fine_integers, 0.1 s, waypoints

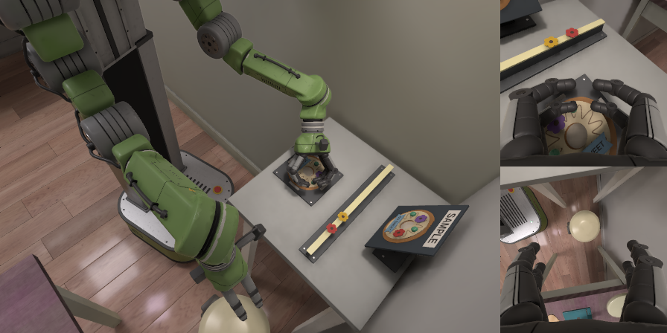R 508 -310 135, 10 5 -99, 93 -37 7, 126, tips 18 -74 147, 18 74 147, -18 74 147, -18 -74 147. L 551 34 31, 43 -61 -67, -79 -61 5, 21, tips 18 19 131, 18 -18 130, -18 -17 129, -18 19 131. Base. Camera 596 -430 775, -25 48 -84, 85 53 5
50789,-30983,13497,25811,17553,1677,12610,1842,-7383,14668,1842,7364,14674,-1842,7364,14674,-1842,-7364,14674,55067,3420,3138,23028,-11021,10004,2086,1843,1885,13094,1842,-1801,13049,-1842,-1664,12930,-1842,1858,13078,0,0,0

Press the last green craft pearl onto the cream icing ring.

50860,-30951,13497,25768,17647,1674,12610,1842,-7381,14668,1842,7362,14674,-1842,7362,14674,-1842,-7362,14674,54930,3372,3315,22993,-10975,9926,2725,1843,2185,13094,1842,-2201,13049,-1842,-2915,13481,-1842,2157,13078,-38,-4,0
